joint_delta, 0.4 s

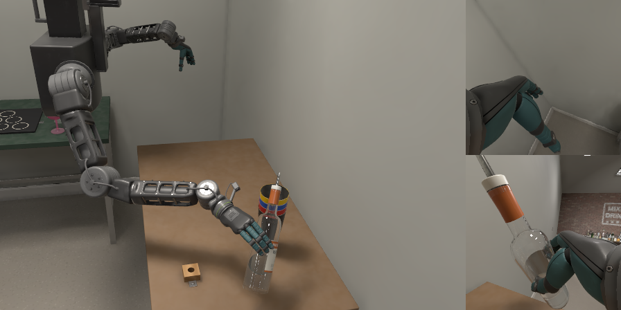R joints 17 35 8 74 -35 -43 95, 624 -703 185, 63 -39 -67, 11 -81 58, 64, tips 15 10 125, 21 90 128, 4 88 125, -13 86 121. L joints -10 81 22 132 51 -99 90, 438 451 335, 13 -4 -99, -55 -84 -3, 96, tips 15 12 123, 21 -106 124, 4 -106 125, -13 -107 122. Torso joints 402. Base. Camera 387 -1527 956, 14 86 -50, 99 -13 6

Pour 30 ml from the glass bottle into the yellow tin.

R454563454525400513436485t503547485i500481501m501477495r500499500 L501504497499502503504500 B500500500
